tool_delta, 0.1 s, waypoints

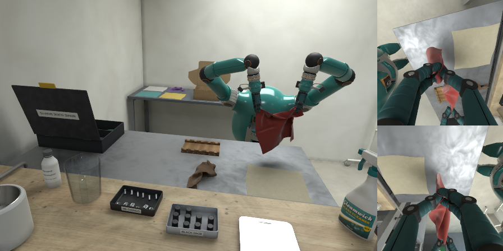R 361 344 1161, 26 96 -4, 16 -1 99, 0, tips 0 -5 146, 12 5 147, -12 6 147. L 544 329 1131, -12 99 0, -42 -5 -91, 0, tips 0 5 146, 12 -5 147, -12 -4 147. Base. Camera 621, 1 36 93, 100 -3 0

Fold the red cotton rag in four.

R499490489501512500500t500510496i500492497m500493497 L506507502502498474501t500493497i500506497m500506497 B500500500
